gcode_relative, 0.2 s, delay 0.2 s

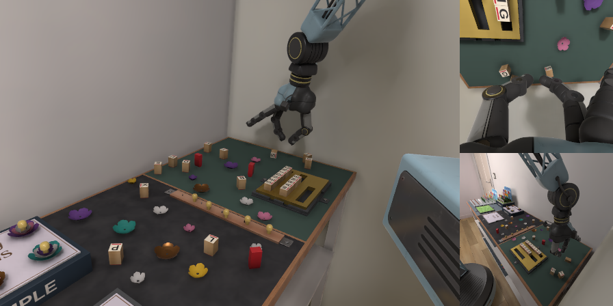R 827 257 96, 20 4 -98, 46 88 13, 11, tips 0 -18 176, 30 125 157, 0 16 178, -30 125 157. Base. Camera -102 374 394, 93 6 -37, 9 -99 6

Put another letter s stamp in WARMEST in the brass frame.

G91 G1 X7.1 Y5.8 Z-7.0 A-3.7 B-7.1 C3.2 S22.0
M100 (thumb) 0.0 -6.4 -0.2
M100 (middle) 0.0 7.3 -0.1
